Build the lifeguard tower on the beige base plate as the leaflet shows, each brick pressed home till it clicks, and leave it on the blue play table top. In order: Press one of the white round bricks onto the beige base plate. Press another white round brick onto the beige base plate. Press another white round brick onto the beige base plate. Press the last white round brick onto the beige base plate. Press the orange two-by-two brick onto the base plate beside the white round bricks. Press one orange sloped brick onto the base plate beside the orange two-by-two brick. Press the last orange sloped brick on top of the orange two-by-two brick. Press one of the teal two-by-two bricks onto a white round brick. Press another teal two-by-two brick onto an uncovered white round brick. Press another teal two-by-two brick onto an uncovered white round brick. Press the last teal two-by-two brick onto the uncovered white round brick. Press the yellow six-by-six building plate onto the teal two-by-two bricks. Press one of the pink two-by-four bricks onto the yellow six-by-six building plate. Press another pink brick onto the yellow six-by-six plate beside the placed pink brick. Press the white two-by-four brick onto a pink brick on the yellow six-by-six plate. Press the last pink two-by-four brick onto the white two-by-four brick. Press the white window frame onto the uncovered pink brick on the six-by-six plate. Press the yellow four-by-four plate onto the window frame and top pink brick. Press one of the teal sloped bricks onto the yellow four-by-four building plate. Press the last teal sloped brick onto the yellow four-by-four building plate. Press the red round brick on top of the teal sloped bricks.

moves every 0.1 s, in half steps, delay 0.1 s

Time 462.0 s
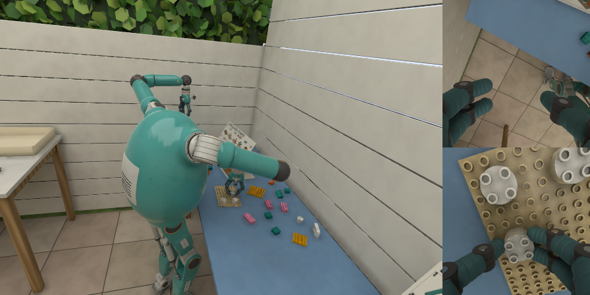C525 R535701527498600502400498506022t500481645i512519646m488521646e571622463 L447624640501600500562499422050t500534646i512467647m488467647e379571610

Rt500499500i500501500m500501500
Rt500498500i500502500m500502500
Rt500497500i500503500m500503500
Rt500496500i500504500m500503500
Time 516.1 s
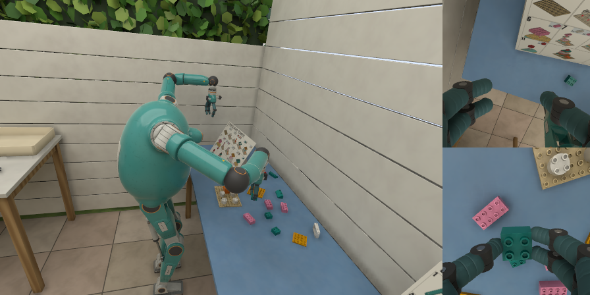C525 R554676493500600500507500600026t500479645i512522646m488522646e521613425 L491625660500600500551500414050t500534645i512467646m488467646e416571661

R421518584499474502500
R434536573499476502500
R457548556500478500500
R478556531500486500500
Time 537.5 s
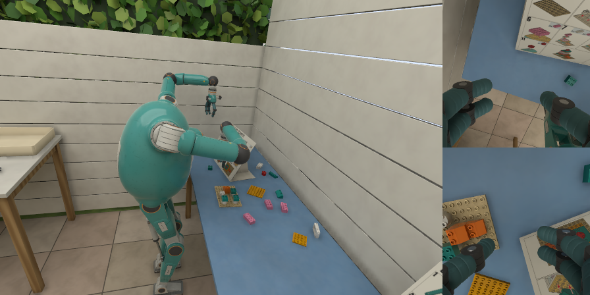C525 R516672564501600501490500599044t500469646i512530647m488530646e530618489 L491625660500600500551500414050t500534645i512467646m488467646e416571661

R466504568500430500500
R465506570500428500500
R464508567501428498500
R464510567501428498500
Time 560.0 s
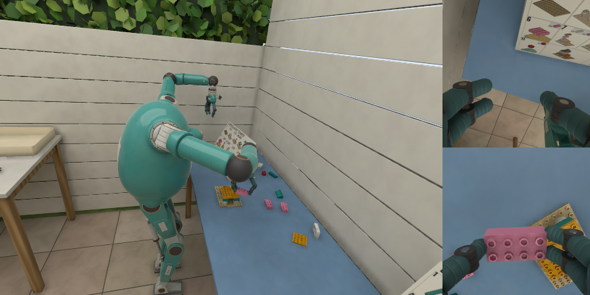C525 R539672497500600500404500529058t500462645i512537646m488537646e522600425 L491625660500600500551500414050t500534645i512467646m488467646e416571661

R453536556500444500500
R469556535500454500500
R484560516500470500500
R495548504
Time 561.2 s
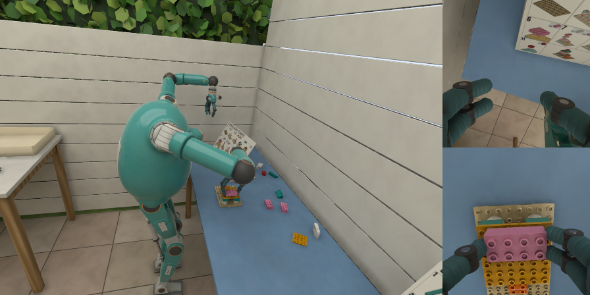C525 R529687510499600500402499482057t500462645i512537646m488537646e528611437 L491625660500600500551500414050t500534645i512467646m488467646e416571661

R500508500m500476495
R500510500
R500514500
R498520499
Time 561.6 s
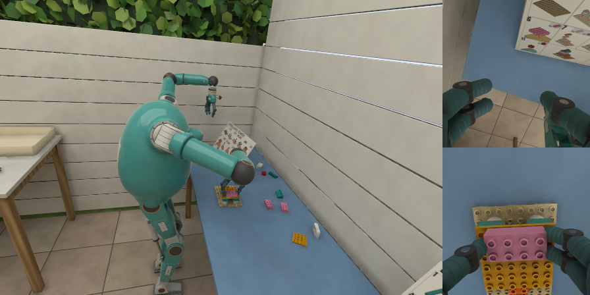C525 R529689510499600500402499482057t500462645i512537646m488537646e527613438 L491625660500600500551500414050t500534645i512467646m488467646e416571661

R497526496
R496530495
R496526495
hold
hold
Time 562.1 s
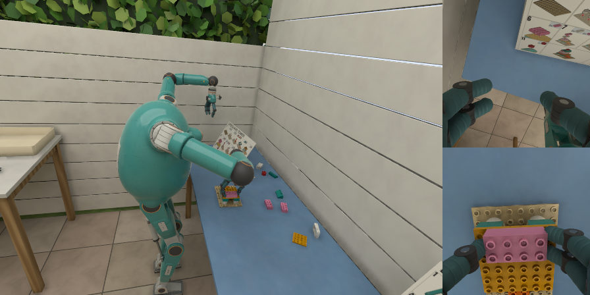C525 R529690510499600501402500482057t500462645i512536646m488536646e527613438 L491625660500600500551500414050t500534645i512467646m488467646e416571661

hold
R499512497
R498502499500500500500t500523495i500483497m500483497
R500500500t500508499i500494499m500494499
Rt500499500i500501500m500501500
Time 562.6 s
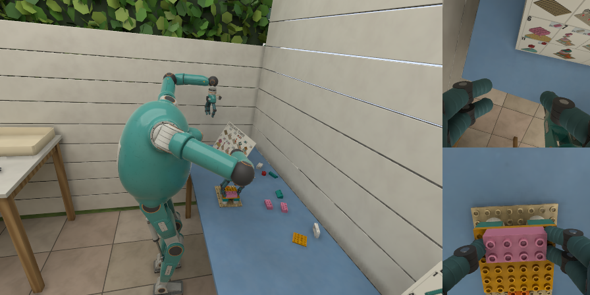C525 R529690510499600501402499482057t500462645i512536646m488536646e527613438 L491625660500600500551500414050t500534645i512467646m488467646e417572661

Rt500498500i500502500m500502500
Rt500497500i500502500m500503500
Rt500497500i500503500m500504500
Rt500492500i500508500m500508500
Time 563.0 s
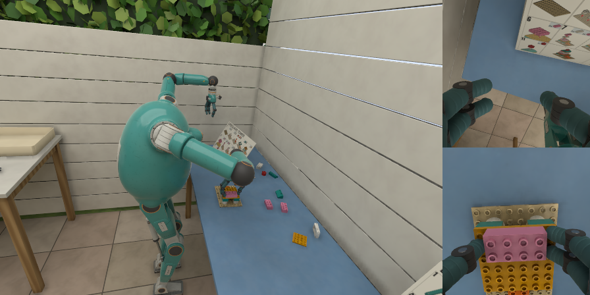C525 R529690510499600501402499482063t500459645i512539646m488539646e527613438 L491624660500600500551500414050t500534645i512467646m488467646e416571661

Rt500494500
hold
Rm500502501
R498496499
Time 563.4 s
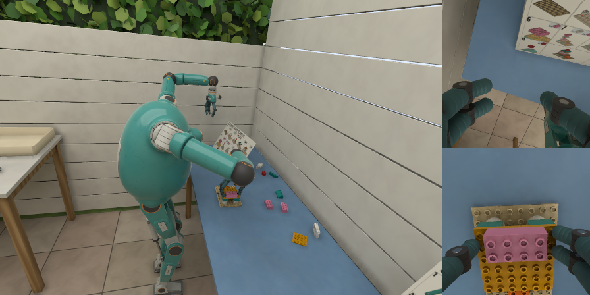C525 R529690510499600501402499482076t500452645i512546646m488546646e527613438 L491625660500600500551500414050t500534645i512467646m488467646e416571661

R500470500500504500500t500500501
R505440498500512500500i500500501
R526424499500532500500
R549428498499556502500e505456496
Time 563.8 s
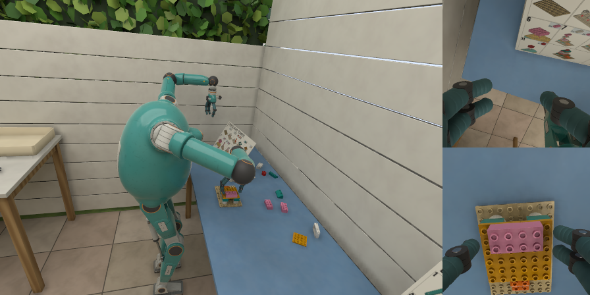C525 R529683510500600501401500486077t500452646i512547646m488547647e527610437 L491625660500600500551500414050t500534645i512467646m488467646e416571661

R574444498499568502500e507464504
R591462498499568502500
R597480499500568500500
R601492500500568500500
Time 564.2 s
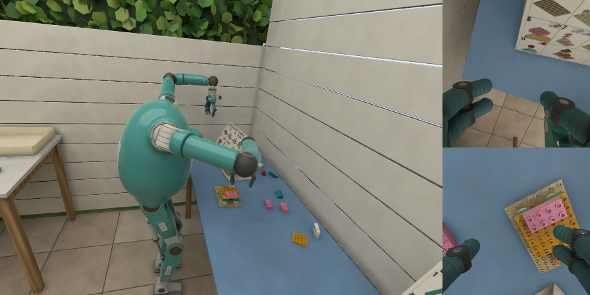C525 R544671510499600501405499531077t500452646i512546647m488547647e529603437 L491625660500600500551500414050t500534645i512467646m488467646e416571661

R598504500500568500500
R598516500498568499500
R595532503498568499500
R588546503498568499500
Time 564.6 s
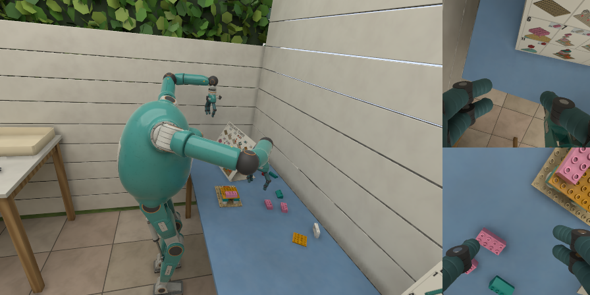C525 R565671509499600500433499574077t500452646i512546647m488547647e531604444 L491625660500600500551500414050t500534645i512467646m488467646e416571661

R577558502499566497500
R564564501499560497500
R538566501501544498500e502530538
R516562500501526498500
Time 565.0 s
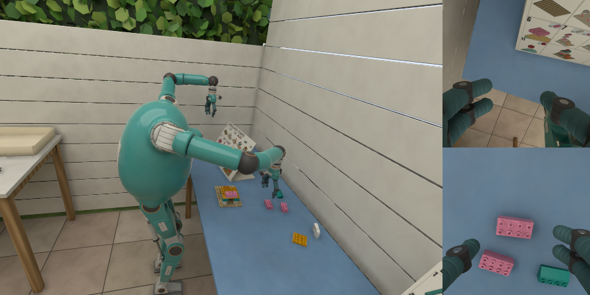C525 R582682510499600500475500597077t500452646i512546647m488547647e533611455 L491625660500600500551500414050t500534645i512467646m488467646e416571661

R504540500499510497500
hold
hold
R498500499500500500500
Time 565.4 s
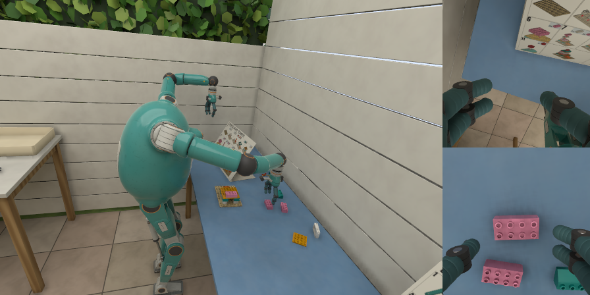C525 R584691510500600500487500599077t500452646i512546647m488547647e533615459 L491625660500600500551500414050t500534645i512467646m488467646e416571661

R498506499
R498528499500502500500
R497550501500504500500
R497556501500504500500
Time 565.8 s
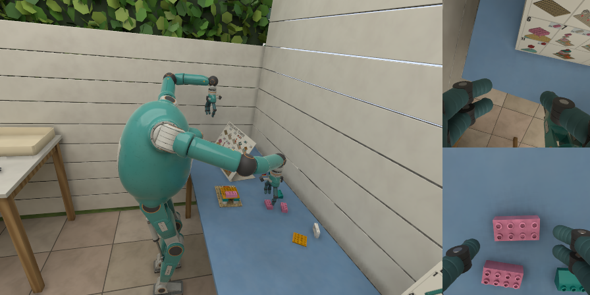C525 R584693510500600500487500599077t500452646i512546647m488547647e533616459 L491625660500600500551500414050t500534645i512467646m488467646e416571661

R500544500t500504500i500496500m500496500
R500524500
R500508500t500504500i500496500m500496500
Ri500495500m500495500
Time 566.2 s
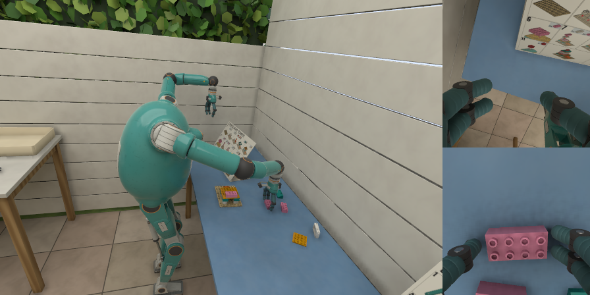C525 R583702510500600500489500599072t500455646i512544647m488544647e531621461 L491625660500600500551500414050t500534645i512467646m488467646e416571661

Rt500504500i500495500m500495500
Rt500504500i500495500m500495500
Rt500504500i500495500m500495500
Rt500505500i500495500m500495500
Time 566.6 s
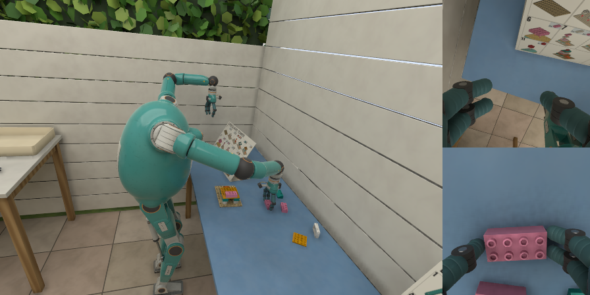C525 R583702510500600500489500599063t500459646i512539647m488539647e531621461 L491625660500600500551500414050t500534645i512467646m488467646e416571661

Rt500500499i500499500m500500499
Rt500508499i500495499m500495499
Rt500516497i500489498m500489498
Rt500522496i500484497m500484498
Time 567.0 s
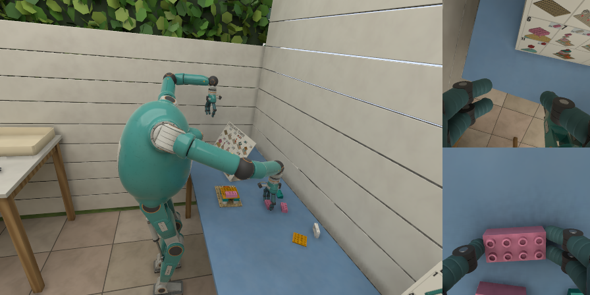C525 R583702510500600500489500599060t500460645i512537647m488537646e531621461 L491625660500600500551500414050t500534645i512467646m488467646e416571661

R500494500500502500500
R497468501500508500500t500521495i500483496m500483497
R490438501500516500500i500483497
R465422505500536500500
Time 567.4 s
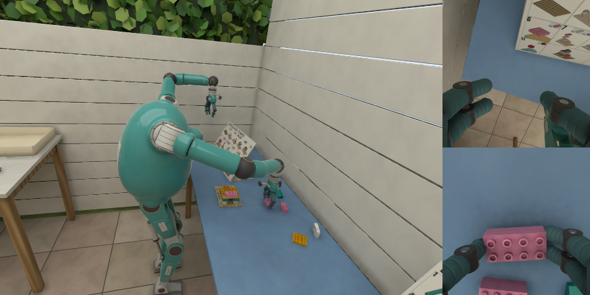C525 R583698510500600500493500600058t500462645i512536647m488537647e532620460 L491625660500600500551500414050t500534645i512467646m488467646e416571661

R440420510502556501500e502456448
R424424512501564503500
R417428513501566503500
R409438515501568503500
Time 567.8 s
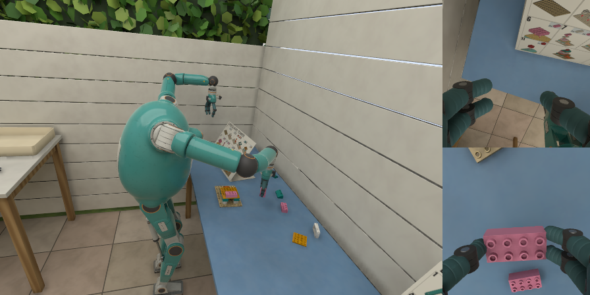C525 R570681512500600500532499595058t500462645i512536647m488537647e532611450 L491625660500600500551500414050t500534645i512467646m488467646e416571661

R403450517501568503500
R399468517499568502500
R396484517498566503500e498496492
R395500519500566504500
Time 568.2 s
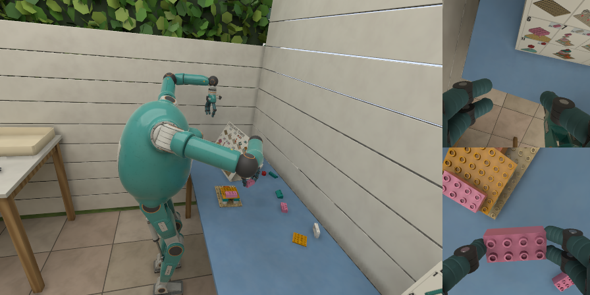C525 R549672516501600500574499568058t500462645i512536647m488537647e531608444 L491625660500600500551500414050t500534645i512467646m488467646e416571661

R397514520501566503500
R418538516501562503500
R443554512501552503500
R469558506501534503500
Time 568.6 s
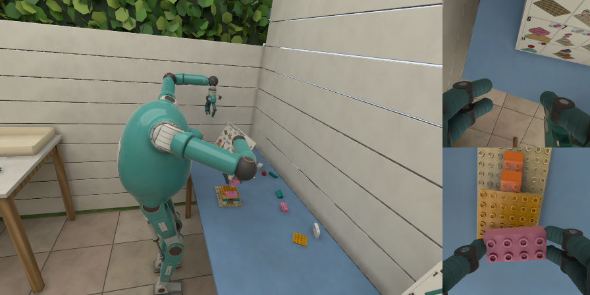C525 R530677519500600500596500528058t500462645i512536647m488537647e530612445 L491625660500600500551500414050t500534645i512467646m488467646e416571661

R490550501
R500530500500504500500
R500512500
hold
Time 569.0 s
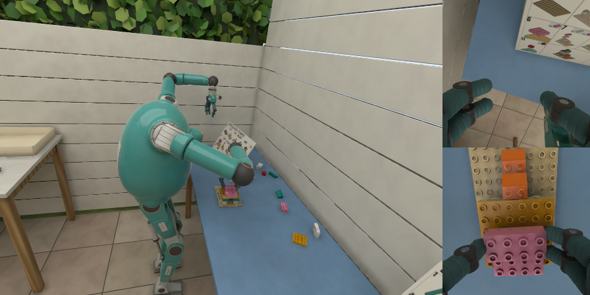C525 R527685520500600500599500517058t500462645i512536647m488537647e529619445 L491625660500600500551500414050t500534645i512467646m488467646e416571661

hold
R501508498499500497500t500524494i500480496m500481496
R503514495499502497500t500529493i500477495m500477495
R500514496t500529492i500476495
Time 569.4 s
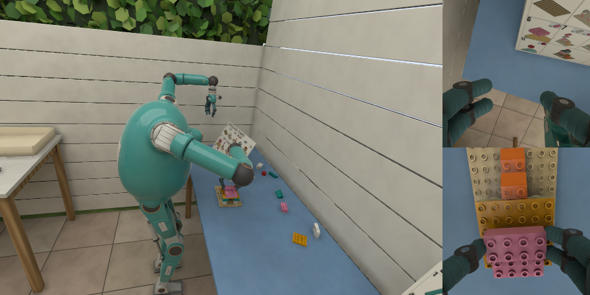C525 R527687519501600500599499517057t500462645i512536647m488537646e529619446 L491625660500600500551500414050t500534645i512467646m488467646e416571661

R502510497
R500508500t500529492
R500510500
R498514499
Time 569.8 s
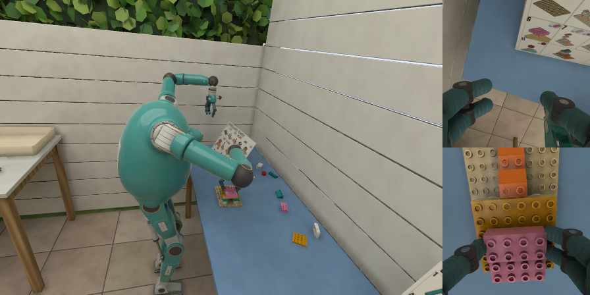C525 R528689519501600500599499516057t500462645i512536647m488536646e528621445 L491625660500600500551500414050t500534645i512467646m488467646e416571661

R499520497
R497526496498500499500
R498530495
R498526495
